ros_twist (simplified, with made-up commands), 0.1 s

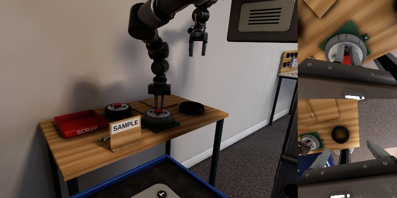R 440 -300 1170, 0 0 -100, -19 -98 0, 110. L 484 9 914, 0 0 -100, -89 -45 0, 19. Base. Camera -58 769 1255, 60 -74 -30, -78 -63 1

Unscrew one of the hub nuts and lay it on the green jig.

right_twist: {linear: {x: 0.000, y: 0.000, z: 0.000}, angular: {x: 0.00, y: 0.00, z: 0.00}}
right_gripper: {position: 0.110}
left_twist: {linear: {x: -0.005, y: 0.005, z: -0.004}, angular: {x: 0.00, y: 0.00, z: -1.41}}
left_gripper: {position: 0.010}
cmd_vel: {linear: {x: 0.000, y: 0.000}, angular: {z: 0.00}}
